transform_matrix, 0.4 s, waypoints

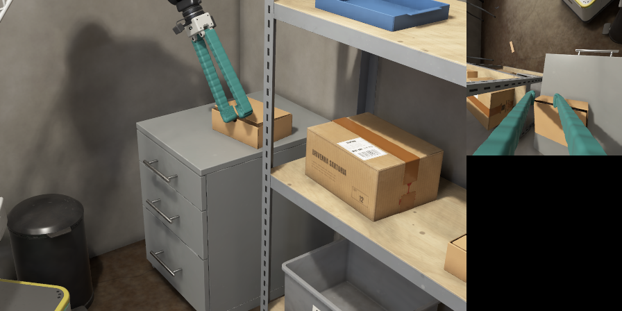R 741 646 111, 44 -21 -87, -64 61 -47, 69. Camera 1104 -1229 917, -17 88 -45, 98 19 -1
matrix: -0.631 -0.638 0.442 0.741 -0.764 0.610 -0.210 0.646 -0.135 -0.470 -0.872 0.111; gripper: 0.069

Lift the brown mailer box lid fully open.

matrix: -0.490 -0.611 0.622 0.738 -0.855 0.477 -0.204 0.650 -0.172 -0.632 -0.756 0.107; gripper: 0.070
